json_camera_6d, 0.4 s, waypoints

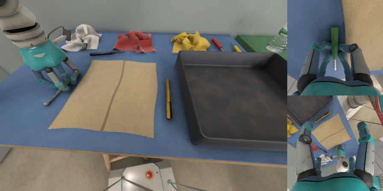R -17 -147 36, 0 62 78, -99 12 -9, 126, tips 0 -73 123, 72 0 123, 0 72 123, -72 0 123. L -240 -39 337, 0 62 78, 89 -36 28, 25, tips 0 18 124, 20 0 124, 0 -21 124, -19 0 124. Base. Head -9 52. Camera 253, 0 -62 -79
{"right": {"position": [-0.017, -0.147, 0.036], "rotation": [0.151, 0.775, -0.614, -0.989, 0.118, -0.094], "gripper": 0.126, "thumb": [0.000, -0.073, 0.123], "index": [0.072, 0.000, 0.123], "middle": [0.000, 0.072, 0.123], "ring": [-0.072, 0.000, 0.123]}, "left": {"position": [-0.240, -0.039, 0.337], "rotation": [-0.451, -0.698, 0.556, 0.892, -0.356, 0.278], "gripper": 0.025, "thumb": [0.000, 0.018, 0.124], "index": [0.020, 0.000, 0.124], "middle": [0.000, -0.021, 0.124], "ring": [-0.019, 0.000, 0.124]}, "base": [0.000, 0.000, 0.000], "head": [-0.150, 0.902]}

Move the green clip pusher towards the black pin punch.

{"right": {"position": [-0.017, -0.147, 0.036], "rotation": [0.151, 0.775, -0.613, -0.989, 0.118, -0.093], "gripper": 0.126, "thumb": [0.000, -0.073, 0.123], "index": [0.072, 0.000, 0.123], "middle": [0.000, 0.072, 0.123], "ring": [-0.072, 0.000, 0.123]}, "left": {"position": [-0.241, -0.037, 0.338], "rotation": [-0.451, -0.698, 0.556, 0.892, -0.355, 0.278], "gripper": 0.005, "thumb": [0.000, -0.002, 0.113], "index": [-0.006, 0.000, 0.108], "middle": [0.000, 0.006, 0.109], "ring": [0.006, 0.000, 0.109]}, "base": [0.000, 0.000, 0.000], "head": [-0.150, 0.902]}
